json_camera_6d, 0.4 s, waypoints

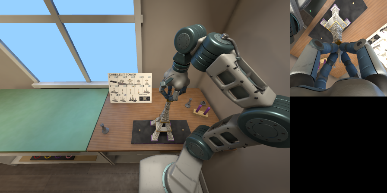R 128 -2 490, -3 66 75, -1 -75 66, 11, tips 0 -14 156, 15 0 157, 0 16 157, -15 0 156. Base. Head 0 45. Camera 755, 0 -71 -71
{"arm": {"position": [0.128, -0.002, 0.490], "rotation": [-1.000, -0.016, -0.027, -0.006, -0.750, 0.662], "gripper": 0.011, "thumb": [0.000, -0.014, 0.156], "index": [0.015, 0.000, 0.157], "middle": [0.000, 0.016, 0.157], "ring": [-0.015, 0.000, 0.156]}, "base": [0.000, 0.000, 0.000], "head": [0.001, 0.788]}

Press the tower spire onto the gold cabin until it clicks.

{"arm": {"position": [0.128, -0.005, 0.489], "rotation": [-1.000, -0.011, -0.020, -0.006, -0.740, 0.672], "gripper": 0.000, "thumb": [0.000, 0.018, 0.132], "index": [-0.030, 0.000, 0.114], "middle": [0.000, -0.031, 0.114], "ring": [0.030, 0.000, 0.115]}, "base": [0.000, 0.000, 0.000], "head": [0.001, 0.789]}
